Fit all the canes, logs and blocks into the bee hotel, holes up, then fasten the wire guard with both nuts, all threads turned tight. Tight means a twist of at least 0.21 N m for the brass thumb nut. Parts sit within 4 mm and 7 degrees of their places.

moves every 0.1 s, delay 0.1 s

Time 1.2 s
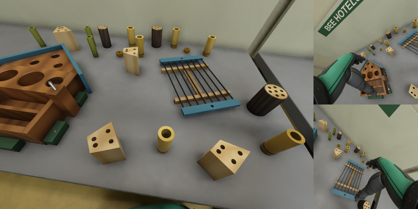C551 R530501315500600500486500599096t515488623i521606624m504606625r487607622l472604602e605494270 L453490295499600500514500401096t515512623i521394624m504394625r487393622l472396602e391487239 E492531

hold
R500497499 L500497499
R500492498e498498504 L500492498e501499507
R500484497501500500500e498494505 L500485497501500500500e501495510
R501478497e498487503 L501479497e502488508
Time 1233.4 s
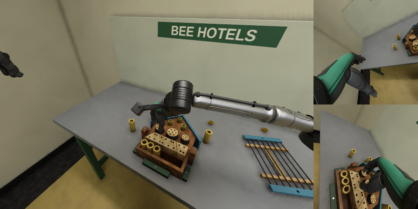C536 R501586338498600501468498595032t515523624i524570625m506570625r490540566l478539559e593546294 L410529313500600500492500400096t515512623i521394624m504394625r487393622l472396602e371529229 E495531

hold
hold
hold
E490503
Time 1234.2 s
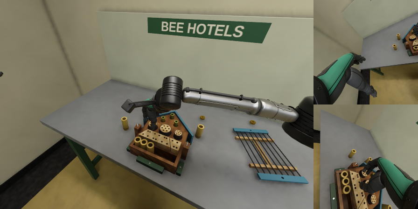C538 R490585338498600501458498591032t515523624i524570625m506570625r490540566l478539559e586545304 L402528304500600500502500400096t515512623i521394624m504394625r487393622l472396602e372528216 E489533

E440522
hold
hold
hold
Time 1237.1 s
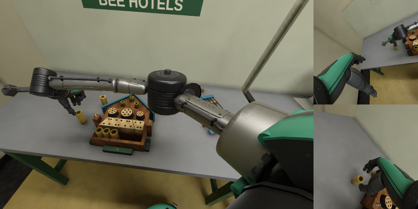C544 R415599347500600500476500597043t515518624i524576625m506576625r490540566l478539559e507547315 L384526273500600500532500405096t515512623i521394624m504394625r487393622l472396602e382526180 E472539

R502511501501500500500t500504500i500498500m500497500
R502515501i500499500m500499500
R502516500t500508499i500497500m500498499r500500498l500500499
R501513500t500502500i500496500m500496500r499500500l501500500
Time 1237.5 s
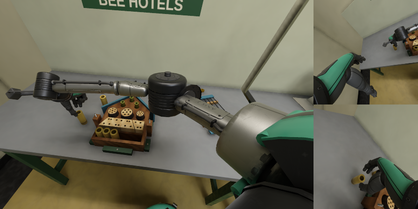C544 R416602347500600500476500597038t515521624i524574625m506574625r490540566l478539559e508549315 L384526273500600500532500405096t515512623i521394624m504394625r487393622l472396602e382526180 E472539

R500509500t500503500i500498500m500498500r499500500
Rt500499500i500499500r500500501l500500501
Rt500502500i500499500m500499500
Rt501506498i500496499m500497499r500500498l500500499
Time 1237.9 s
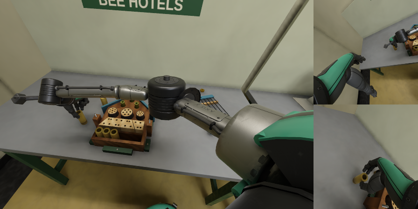C544 R416606347500600500476500597032t515524624i524572625m506572625r490540566l479539559e507551315 L384526273500600500532500405096t515512623i521394624m504394625r487393622l472396602e382526180 E472539

Rt500504500i500496500m500496500r500500501l501500500
Ri500496500m501496500r500500501
Rt500496501i500502501m501497501r500500501
Rt500501500i500501500m500501500
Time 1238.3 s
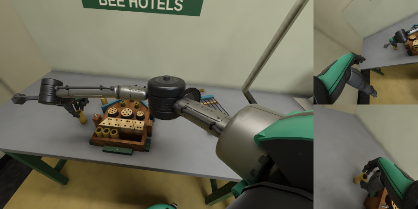C544 R416606347500600501476499597026t515527624i524568625m506568625r490540566l479539559e507551315 L384526273500600500532500405096t515512623i521394624m504394625r487393622l472396602e382526180 E472539

Rt501508498i499498499m500499499r500500497l500500498
Rt501515496i499492498m499494497
Rr500500497l501500497
Rt500511497m500493498r500500497
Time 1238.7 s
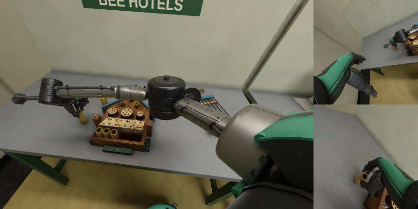C544 R416606347500600501476499597024t516529624i523568625m506568625r490540564l479539558e507551315 L384526273500600500532500405096t515512623i521394624m504394625r487393622l472396602e382526180 E472539

Ri499493499r500500497l501500497
Rr500500497
Rr500500497l500500498
Rr500501497l500500498
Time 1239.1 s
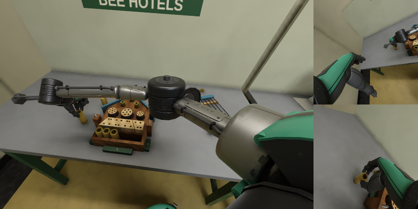C544 R416606347500600501476499597023t515529624i524567625m506567625r490540561l479539555e507551315 L384526273500600500532500405096t515512623i521394624m504394625r487393622l472396602e382526180 E472539

hold
Rr500501498l500501498
hold
R500497500
R500491500r499501499l500501499
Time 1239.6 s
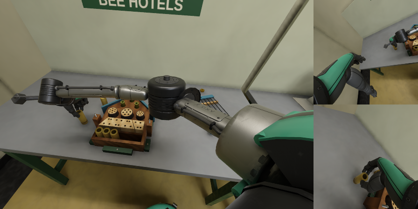C544 R416606347500600501476499597023t515529624i524567625m506567625r490541557l479540552e507551315 L384526273500600500532500405096t515512623i521394624m504394625r487393622l472396602e382526180 E472539

R500478500
R501463500
R503450498t501511497r500502499l500501499e503475508
R506441496
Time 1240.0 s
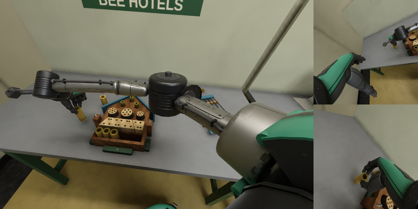C544 R416598347500600501476499597023t515529624i524567625m506567625r490542557l478541551e508548316 L384526273500600500532500405096t515512623i521394624m504394625r487393622l472396602e382526180 E472539

R518447491
R536464482
R552481475
R559493472
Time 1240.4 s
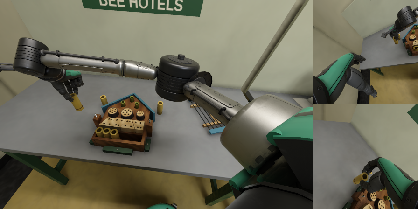C544 R423578344499600501476499597023t515529624i524567625m506567625r490543556l478542550e515540322 L384526273500600500532500405096t515512623i521394624m504394625r487393622l472396602e382526181 E472539

R560499471e549505515
R559501471e548504511
R558502471e546504507
R556504472e544506503
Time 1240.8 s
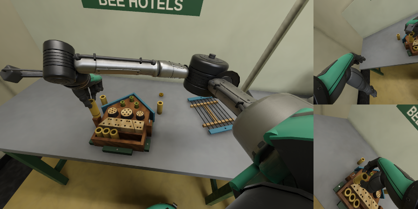C544 R447576332499600501476498597023t515529624i524567625m506567625r490543556l478542550e535541328 L384526273500600500532500405096t515512623i521394624m504394625r487393622l472396602e382526180 E472539

R549509475e539506500
R539514480
R526516487
R513515493
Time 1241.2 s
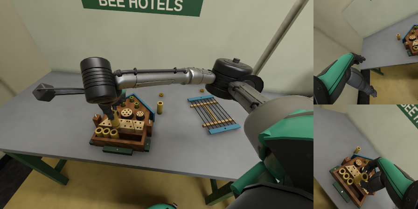C544 R466579322499600501476499597023t515529624i524567625m506567625r490543556l478542550e552544329 L384526273500600500532500405096t515512623i521394624m504394625r487393622l472396602e381526180 E472539

R504510498
R501506499
hold
hold
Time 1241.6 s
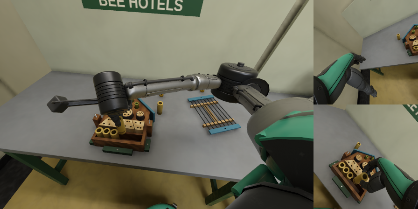C544 R470584320500600500476500597023t515529624i524567625m506567625r490543556l478542550e555546328 L384526273500600500532500405096t515512623i521394624m504394625r487393622l472396602e382526180 E472539

R500500500
hold
hold
R503502500501500502500
R505504500501500504500
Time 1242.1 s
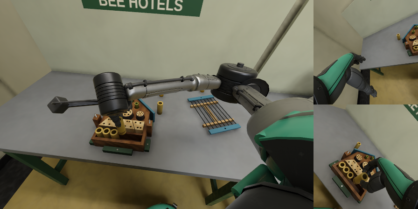C544 R470584320500600500476500597023t515529624i524567625m506567625r490543556l478542550e555546328 L384526273500600500532500405096t515512623i521394624m504394625r487393622l472396602e382526180 E472539

R504508499
R501510499
R498512500
R497511501
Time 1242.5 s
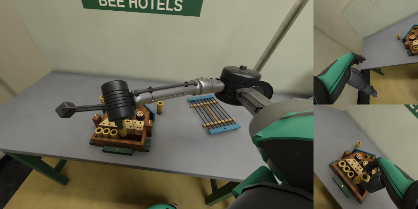C544 R471588320496600501476498597023t515529624i524567625m506567625r490543556l478542550e558548327 L384526273500600500532500405096t515512623i521394624m504394625r487393622l472396602e381526180 E472539

R497508500
R498504500
hold
R500501500
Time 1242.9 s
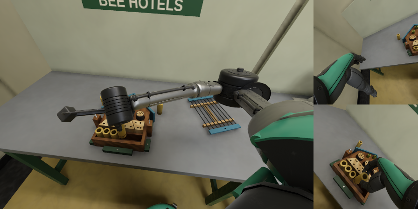C544 R470590320496600501476498597023t515529624i524567625m506567625r490543556l478542550e557550327 L384526273500600500532500405096t515512623i521394624m504394625r487393622l472396602e382526180 E472539

hold
hold
hold
R501500500500500501500
R501501500
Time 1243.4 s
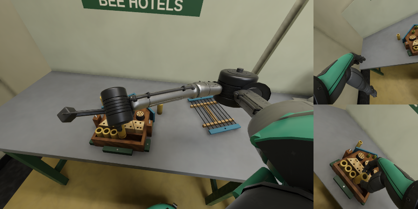C544 R470591320496600501476498597023t515529624i524567625m506567625r490543556l478542550e557550327 L384526273500600500532500405096t515512623i521394624m504394625r487393622l472396602e382526180 E472539

R501504500
R500508500
R500513500
R500516500
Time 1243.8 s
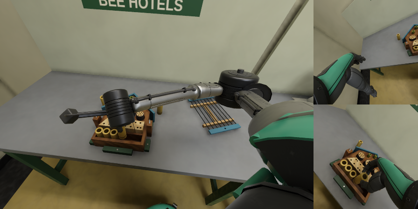C544 R470593320496600501476498597023t515529624i524567625m506567625r490543556l478542550e558551327 L384526273500600500532500405096t515512623i521394624m504394625r487393622l472396602e382526180 E472539

R500518500t502511497i499493498m500495499e501505499
R500518500e501504499
R500511500
hold
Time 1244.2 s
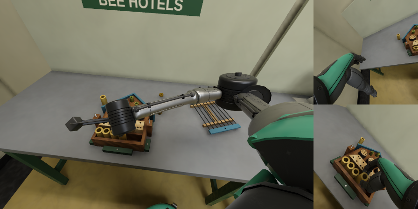C544 R470599320496600501476498597023t516529624i524567625m506567625r490543556l478542550e559553326 L384526273500600500532500405096t515512623i521394624m504394625r487393622l472396602e382526180 E472539

Rt500507499i499496499m500497499
hold
hold
hold
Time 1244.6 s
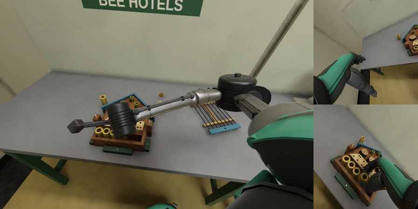C544 R470601320495600501476498597023t516528624i523567625m506567625r490543556l478542550e559553326 L384526273500600500532500405096t515512623i521394624m504394625r487393622l472396602e382526180 E472539

Rt500505498i500497499m500498499
Rt500502500i500499500m500499500
Rt500499500i500501500m500501500
R500500500t500499500
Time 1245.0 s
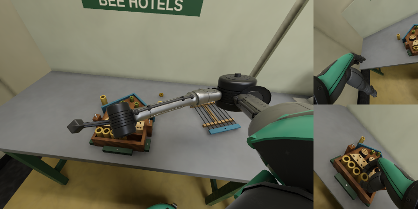C544 R470601320495600501476498597024t515528624i524567625m506567625r490543556l478542550e559553326 L384526273500600500532500405096t515512623i521394624m504394625r487393622l472396602e382526180 E472539

Rt500498500i500502500m500502500
Rt500498500i500503500m500503500
hold
Rt500498500i500501500m500501500r500498503l500498504
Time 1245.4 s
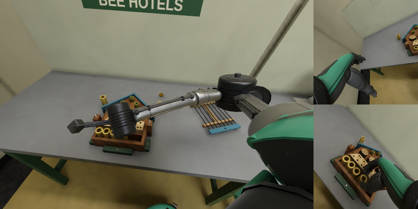C544 R470601320495600501476498597029t515526624i524569625m506569625r490543556l478542550e559553326 L384526273500600500532500405096t515512623i521394624m504394625r487393622l472396602e382526180 E472539

Rt500498500r500499503l500499503
Rr500498506l501498506
Rr500499503l501499503
Rr500500502l500500502
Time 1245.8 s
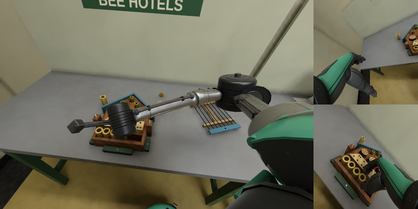C544 R470601320495600501476498597032t515524624i524571625m506570625r490542559l478540554e559553326 L384526273500600500532500405096t515512623i521394624m504394625r487393622l472396602e382526180 E472539

Rr500500502l500500502
hold
Rr500500502
R500499500r500500502l501500502
R500494500r500500502
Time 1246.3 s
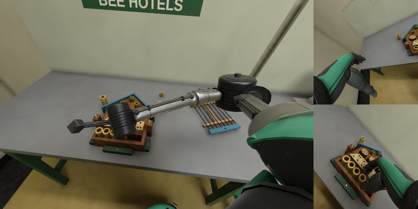C544 R470601320495600501476498597032t515523624i524571625m506570625r490541563l478539558e559553326 L384526273500600500532500405096t515512623i521394624m504394625r487393622l472396602e382526180 E472539

R500489500
R500489500r500499501
R499491503t500497500i500503500m500503500r500499501
R491485514500502500500t500494500i500506500m500506500
